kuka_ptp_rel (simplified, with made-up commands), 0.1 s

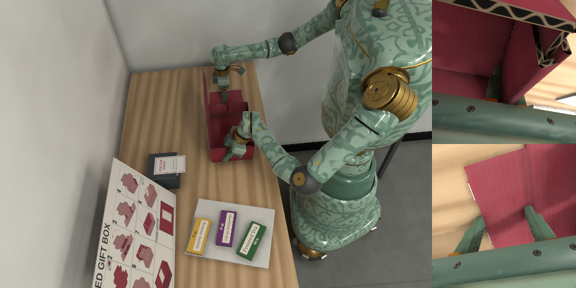R joints 43 18 -28 69 73 -119 52, 534 -239 14, -1 4 -100, -12 99 4, 65. L joints 45 25 -66 96 48 -98 98, 512 123 25, 48 6 -88, -11 99 1, 8. Torso joints 358. Base. Camera 413 914 1099, 10 -62 -78, -99 -6 -8

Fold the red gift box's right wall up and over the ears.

R: PTP_REL {A1 0.12, A2 0.03, A3 0.10, A4 0.64, A5 0.67, A6 -1.05, A7 0.88}
R: GRIP(63.6)
L: GRIP(0.0)
